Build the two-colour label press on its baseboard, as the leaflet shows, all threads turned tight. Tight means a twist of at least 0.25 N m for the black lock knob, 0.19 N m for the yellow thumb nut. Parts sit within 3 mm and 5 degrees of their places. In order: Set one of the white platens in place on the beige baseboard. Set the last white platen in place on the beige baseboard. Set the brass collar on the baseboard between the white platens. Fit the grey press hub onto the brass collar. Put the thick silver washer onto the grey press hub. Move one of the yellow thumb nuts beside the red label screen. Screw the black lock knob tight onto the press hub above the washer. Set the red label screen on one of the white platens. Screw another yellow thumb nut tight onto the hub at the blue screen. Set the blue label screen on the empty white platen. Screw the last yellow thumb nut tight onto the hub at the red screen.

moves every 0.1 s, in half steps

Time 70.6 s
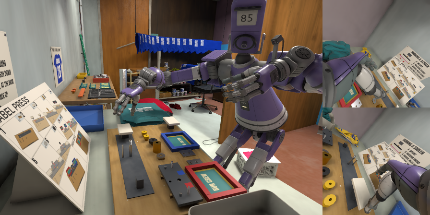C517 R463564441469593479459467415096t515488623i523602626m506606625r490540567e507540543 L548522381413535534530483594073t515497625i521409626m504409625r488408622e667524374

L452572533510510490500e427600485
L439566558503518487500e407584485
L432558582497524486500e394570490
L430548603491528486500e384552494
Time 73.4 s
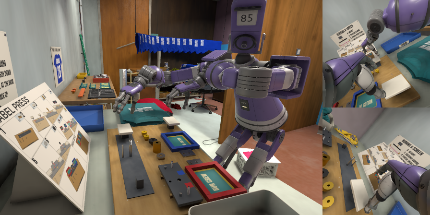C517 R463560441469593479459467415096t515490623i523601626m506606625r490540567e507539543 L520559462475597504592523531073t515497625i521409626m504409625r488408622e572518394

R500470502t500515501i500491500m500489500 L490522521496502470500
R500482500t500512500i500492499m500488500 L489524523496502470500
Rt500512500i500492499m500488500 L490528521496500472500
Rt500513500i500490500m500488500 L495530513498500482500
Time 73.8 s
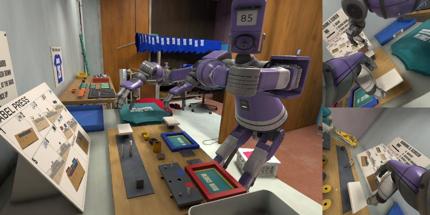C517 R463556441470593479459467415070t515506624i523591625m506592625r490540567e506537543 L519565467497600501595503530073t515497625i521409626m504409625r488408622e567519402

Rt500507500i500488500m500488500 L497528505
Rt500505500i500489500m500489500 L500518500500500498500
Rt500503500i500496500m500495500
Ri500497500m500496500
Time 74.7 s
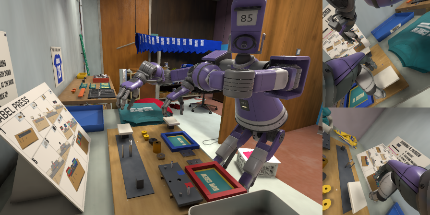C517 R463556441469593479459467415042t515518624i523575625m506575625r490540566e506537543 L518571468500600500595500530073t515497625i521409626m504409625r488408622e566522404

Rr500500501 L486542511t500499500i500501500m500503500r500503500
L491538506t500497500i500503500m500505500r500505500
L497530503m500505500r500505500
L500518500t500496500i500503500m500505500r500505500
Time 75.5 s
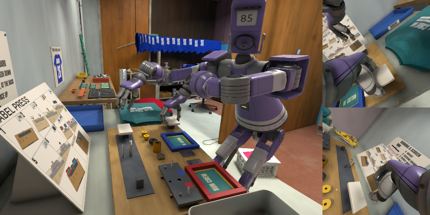C517 R463556441469593479459467415044t515517624i523576625m506576625r490540566e506537543 L515580470500600500595500530060t515492625i521415626m504419625r488418622e565527406

Li500504500m500505500r500505500
Lt500501500i500504500m499500500r500505500
Li500504500m500499500r500501500
Li500505500r500499500
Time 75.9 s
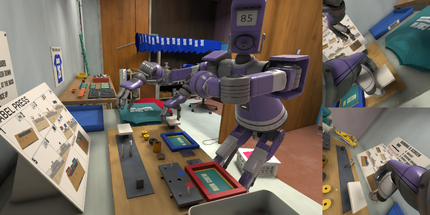C517 R463556441469593479459467415044t515517624i523576625m506576625r490540566e506537543 L515581470500600500595500530057t516492625i521420626m504420626r488422622e565527406

Li500505500
Lt500499500i500501500m500501500r500501500
Lt500490499i500504499m500503499
Lt501481499i500508499m500506499r500502500
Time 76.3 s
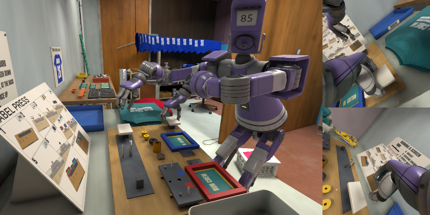C517 R463556441469593479459467415044t515517624i523576625m506576625r490540566e506537543 L515581470500600500595500530055t515491624i521422626m504421625r488422622e565527406

Lt501477498i500512498m500506499r500503500
L500496500
L498480492t500477497i500515498m500508499r500504499
L495462478
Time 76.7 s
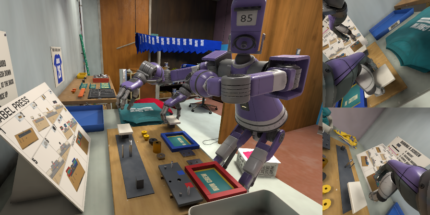C517 R463556441470593479459467415044t515517624i523576625m506576625r490540566e506537543 L515578469500600500595500530053t516490625i521422626m504422625r487423622e565526406

L487464450500500502500e522472460
L480474418
L476480401
L476480397502502500500
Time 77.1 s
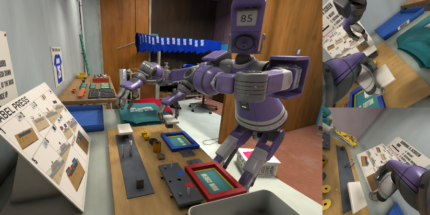C517 R463556441470593479459467415044t515517624i523576625m506576625r490540566e506537543 L511573454499600501595501530053t516490625i521423626m504422625r487423621e572522395

L476482399
L476482397502502502500e554488447
L476482401e546486459
L476482399e547490461
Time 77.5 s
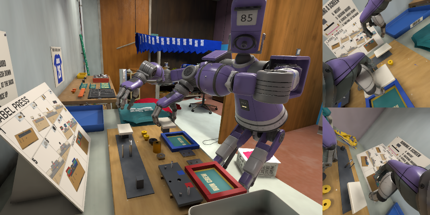C517 R463556441469593478459467415044t515517624i523576625m506576625r490540566e506537543 L505568430499600502596500528053t516490625i521423626m504423625r487423621e583520384

L476482401e540494469
L476482401502500502500e537494474
L476482399e532494479
L476482397500502502500e525496484
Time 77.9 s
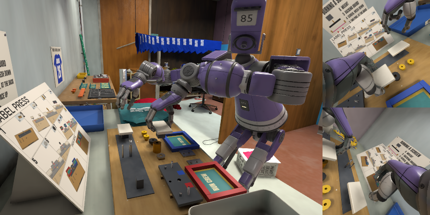C517 R463556441469593478459467415044t515517624i523576625m506576625r490540566e506537543 L501565412498600504596500528053t516490625i521423626m504423625r487423621e591519378

L476482397500502502500e522496487
L476482401
L476482401502500502500
L474480399
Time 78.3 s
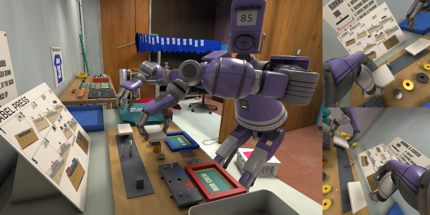C517 R463556441469593479459467415044t515517624i523576625m506576625r490540566e506537543 L495561388498600505596501527053t516490625i521423626m504423625r487423621e594518377

L477484403500502500500
L476482399500502502500
L477486403
L478494407
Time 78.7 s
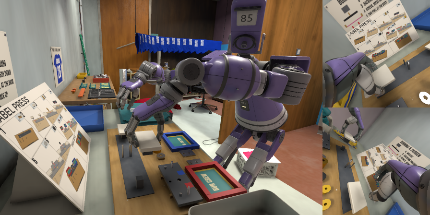C517 R463556441469593479459467415044t515517624i523576625m506576625r490540566e506537543 L490558367497600506596501526053t516490625i521423626m504423625r487423621e590519379

L484520434500500500500
L490546465
L497554486
L499544496
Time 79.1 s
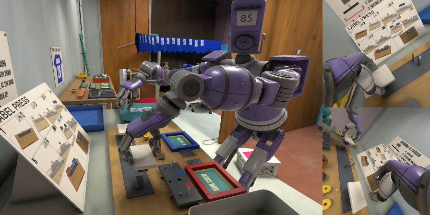C517 R463556441469593479459467415044t515517624i523576625m506576625r490540566e506537543 L488565360497600507597501526053t516490625i521423626m504423625r487423621e584522383

L500526500
L500508500
hold
hold
R520508488498498498500 L500502498500502500500
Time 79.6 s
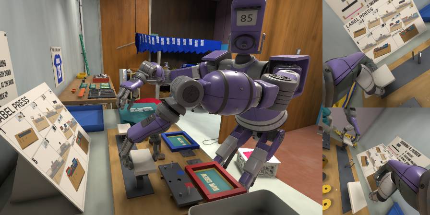C517 R463556441469593479459467415044t515517624i523576625m506576625r490540566e506537543 L488569360497600506596501526053t516490625i521423626m504423625r487423621e585524383

R543518472497496497500 L500508498500504502500
R566530455497494497500 L498510500
R579534448495494495500 L500510500
R586538444495492495500e503530469 L500510500e498496500
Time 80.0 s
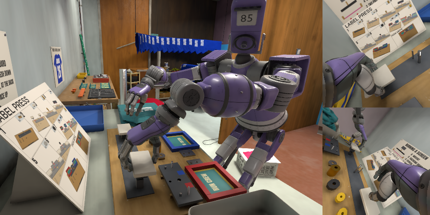C517 R475562433473593475462466414044t515517624i523576625m506576625r490540566e507542538 L488571360496600507597502524053t516490625i521423626m504423625r487423621e584525383

R586538444495492495500 L502510500
R584536445497492495500 L500504500
R579536448497494495500 L500502500
R564528457497494497500 L500500500
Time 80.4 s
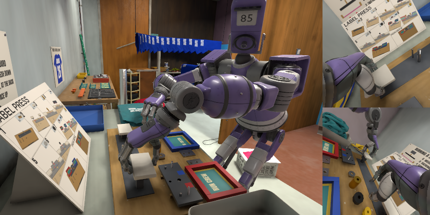C517 R493570421478593471465465413044t515517624i523576625m506576625r490540566e508550530 L488572360496600507597502525053t516490625i521423626m504423625r487423621e585525383

R543518472498496498500
R521510485
R507504494
hold
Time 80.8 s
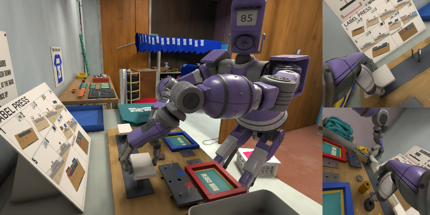C517 R499572417479593470466464413044t515517624i523576625m506576625r490540566e510553526 L488572360496600507597502525053t516490625i521423626m504423625r487423621e585525383

hold
R498506490510500492500 L500516500
R495512478521500485500 L500530500
R496516470527500482500 L502536498
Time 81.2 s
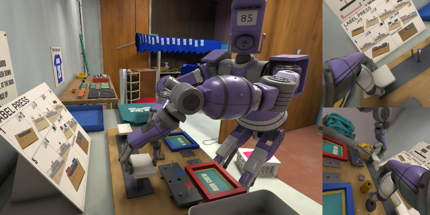C517 R499574415485597479464475410044t515517624i523576625m506576625r490540566e509551522 L488573360495600506597503525053t516492625i522424626m504424625r487424621e585526383

R495520468530500479500e494466434 L501538496t499482498i499510498m501505499r501501500
R496524470528500480500e498468435 L498524498t500495500i499502500m500499500r500501500
R497524476525500482500t500503500i500498500m500498500 L498502500500500500500t500504500i500496501m500494501r500498500
R499530486516500488500t500505500i500496500m500496500 L498502500t500504500i501495501m499494501r499497500
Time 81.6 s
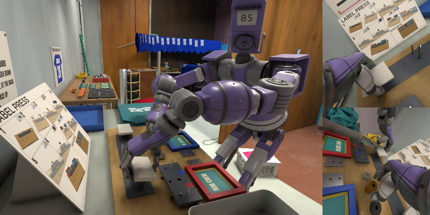C517 R499579410499600498462498407042t515518624i523575625m506575625r490540566e509545508 L488577360497600507597501525051t516490625i521424626m504424625r488424621e584527383

R499530494i500496500m500496500 Lt500505500i501496500m500495500r500496500
R500522500t500504500i500496500m500496500 Lt500504500i500496500m500496500r500496500
R500508500t500503500i500496500m500496500 Lt500506500i500491500m500491500r500491500
Rt500503500i500496500m500496500 Lt500507500i500489500m500489500r500489501
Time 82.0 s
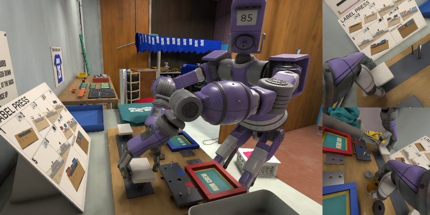C517 R499583410500600499462500407033t515523624i523570625m506571625r490540566e509546507 L488577360497600507597501525061t516494625i522418626m504419625r487419621e584528384

Rt500503500i500496500m500496500 L502496500t499500500i500496499m500496500r500495500
Rt500503500i500496500m500496500 L506482501498500502500t499503500i499495499m500494500r500494500
Rt500504500i500496500m500496500 L515468503497500503500t500501500i499496500r500496500
Rt499498500i500501500m500496500 L538476504491498508500t500501500
